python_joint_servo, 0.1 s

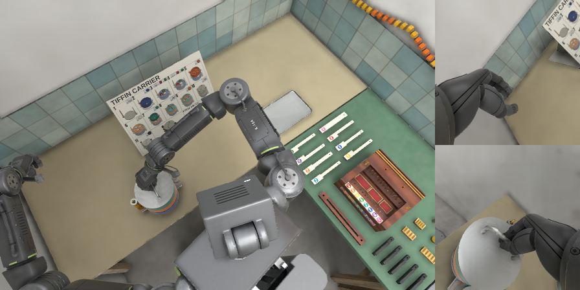R joints 89 26 -104 110 86 -41 0, 411 51 977, -3 -3 -100, 10 99 -3, 0, tips 14 36 104, 21 43 106, 4 38 104, -10 38 102, -21 44 90. L joints 85 47 -67 73 81 -70 -1, 653 274 1130, 0 0 -100, -91 43 0, 24, tips 13 -21 104, 17 -57 105, 4 -58 105, -10 -58 102, -23 -60 92. Torso joints 779. Base. Camera 58 63 2026, 26 -26 -93, -71 -71 0
right.servo_j([1.557, 0.461, -1.817, 1.916, 1.502, -0.720, -0.008])
right.gripper.move(0.000)
right.move_thumb(0.014, 0.036, 0.104)
right.move_index(0.021, 0.043, 0.106)
right.move_middle(0.004, 0.038, 0.104)
right.move_ring(-0.010, 0.038, 0.102)
right.move_little(-0.021, 0.044, 0.090)
left.servo_j([1.475, 0.812, -1.167, 1.274, 1.416, -1.223, -0.015])
left.gripper.move(0.024)
left.move_thumb(0.013, -0.021, 0.104)
left.move_index(0.017, -0.057, 0.105)
left.move_middle(0.004, -0.058, 0.105)
left.move_ring(-0.010, -0.058, 0.102)
left.move_little(-0.023, -0.060, 0.092)
torso.move(0.779)
base.move(0.000, 0.000, 0.000)

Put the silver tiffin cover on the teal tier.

right.servo_j([1.554, 0.463, -1.819, 1.916, 1.501, -0.719, -0.011])
right.gripper.move(0.001)
right.move_thumb(0.014, 0.039, 0.102)
right.move_index(0.020, 0.041, 0.105)
right.move_middle(0.004, 0.036, 0.103)
right.move_ring(-0.011, 0.038, 0.102)
right.move_little(-0.021, 0.044, 0.091)
left.move_little(-0.023, -0.059, 0.092)
